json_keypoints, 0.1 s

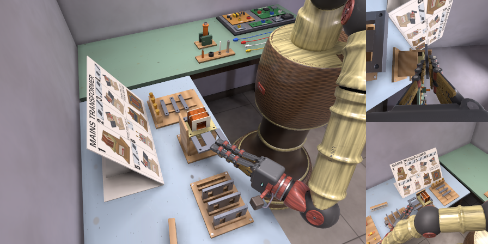R 510 335 131, 58 -81 -3, 0 -4 100, 8. Base. Camera 669 705 680, -11 -67 -73, -97 22 -6
{"arm": {"points": [440.2, 432.8, 134.5, 509.9, 335.7, 116.8, 510.0, 334.7, 144.5]}, "base": [0.0, 0.0, 0.000]}

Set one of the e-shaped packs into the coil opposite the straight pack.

{"arm": {"points": [443.7, 430.6, 128.1, 510.9, 331.2, 117.5, 510.9, 331.1, 137.9]}, "base": [0.1, 0.0, 0.000]}
